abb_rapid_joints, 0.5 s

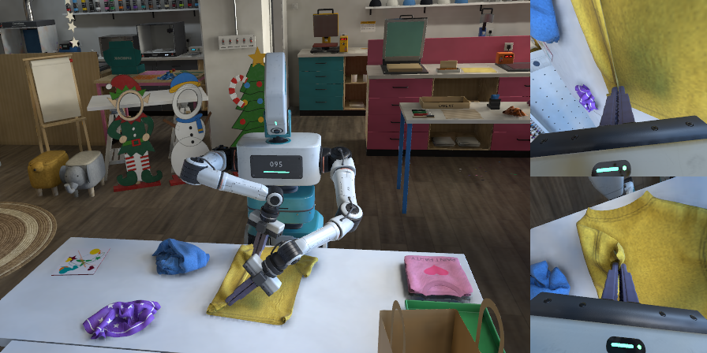R joints 102 8 -109 111 -81 87 121, 320 -62 788, 0 -31 -95, 35 89 -29, 5. L joints 68 10 -71 54 -78 54 20, 610 -93 787, 12 -75 -65, 18 66 -73, 2. Torso joints 255. Base. Camera 1919 276 1725, -92 -17 -35, -16 99 -4
T_ROB_R: MoveAbsJ [102.0,7.5,-109.1,111.3,-81.3,87.2,120.5], vmax, fine, tool0;
T_ROB_R: g_MoveTo 4.7;
T_ROB_L: MoveAbsJ [68.1,10.4,-70.6,53.7,-78.3,54.3,19.5], vmax, fine, tool0;
T_ROB_L: g_MoveTo 2.5;
Set_torso [255.3];
Set_base [0.0,0.0,0.0];

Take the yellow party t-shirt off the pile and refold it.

T_ROB_R: g_MoveTo 21.7;
T_ROB_L: MoveAbsJ [68.3,10.1,-70.7,53.2,-78.2,54.6,19.6], vmax, fine, tool0;
T_ROB_L: g_MoveTo 22.5;
Set_base [0.1,0.0,0.0];
